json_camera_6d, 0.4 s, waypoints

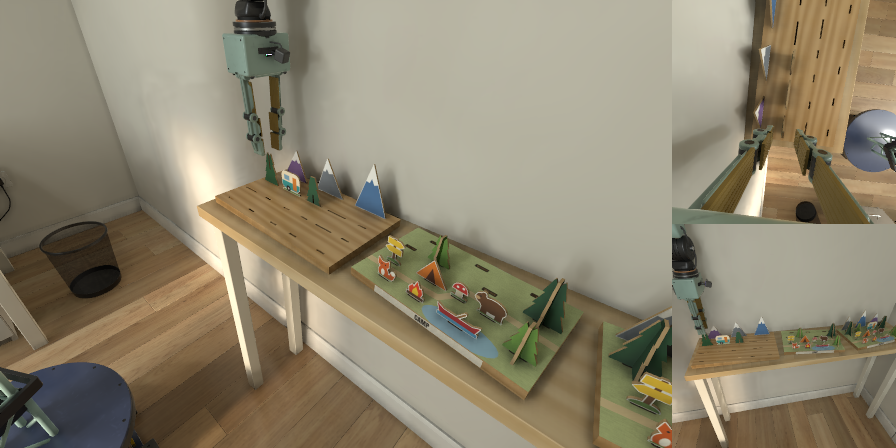R -172 -205 856, 0 84 54, -69 39 -61, 42. Camera 1184, 0 -84 -54
{"arm": {"position": [-0.172, -0.205, 0.856], "rotation": [0.725, 0.375, -0.577, -0.688, 0.391, -0.611], "gripper": 0.042}}

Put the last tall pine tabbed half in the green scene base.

{"arm": {"position": [-0.172, -0.155, 0.891], "rotation": [0.731, 0.372, -0.572, -0.682, 0.394, -0.616], "gripper": 0.016}}
